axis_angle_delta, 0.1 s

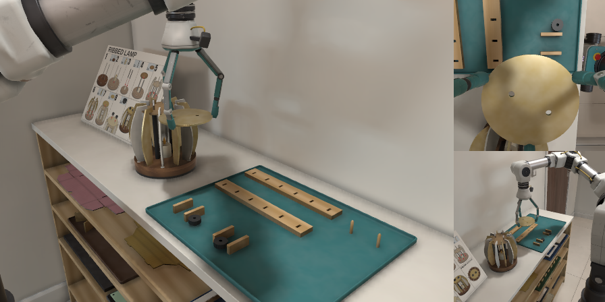R 481 -35 206, 0 -1 -100, -89 45 -1, 113, tips 0 -61 199, 55 33 200, -55 32 200. Base. Camera 59 -779 478, 54 75 -39, 81 -58 -1

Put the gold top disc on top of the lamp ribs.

position: 1.3 7.3 1.2; rotation: 0.03 -0.02 1.00 16.5; gripper: 9.9; thumb: 0.0 2.4 -0.2; index: -3.4 -2.0 -0.3; middle: 3.4 -1.8 -0.3
base: 0.0 0.0 0.0
